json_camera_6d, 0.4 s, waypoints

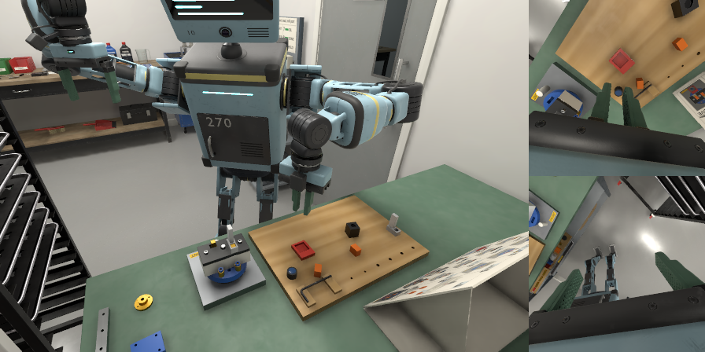R -427 -200 692, 1 85 53, -98 -10 17, 110. L 92 78 681, 0 85 52, 84 29 -46, 19. Base. Camera 603, 0 -85 -53
{"right": {"position": [-0.427, -0.200, 0.692], "rotation": [-0.192, 0.517, -0.834, -0.981, -0.096, 0.166], "gripper": 0.110}, "left": {"position": [0.092, 0.078, 0.681], "rotation": [0.545, -0.437, 0.716, 0.839, 0.288, -0.462], "gripper": 0.019}, "base": [0.000, 0.000, 0.000]}

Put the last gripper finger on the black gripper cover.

{"right": {"position": [-0.427, -0.201, 0.692], "rotation": [-0.192, 0.517, -0.834, -0.981, -0.097, 0.165], "gripper": 0.110}, "left": {"position": [0.229, 0.077, 0.728], "rotation": [0.147, -0.521, 0.841, 0.989, 0.073, -0.128], "gripper": 0.019}, "base": [0.000, 0.000, 0.000]}
